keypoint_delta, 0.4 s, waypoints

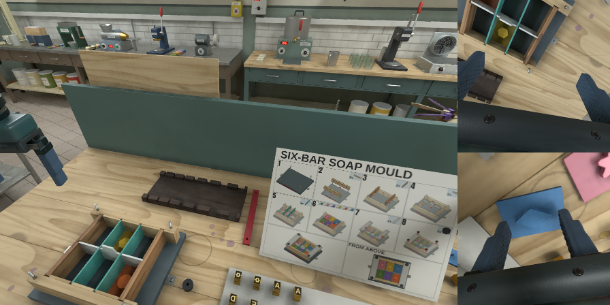R 595 560 339, 0 100 0, 82 0 -58, 58. L -371 278 304, 0 100 1, -100 0 0, 110. Base. Head 0 36. Camera 594, 0 59 81, 100 0 0

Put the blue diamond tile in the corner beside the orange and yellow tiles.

R500514499500499501500499501 L500500500 B500500500
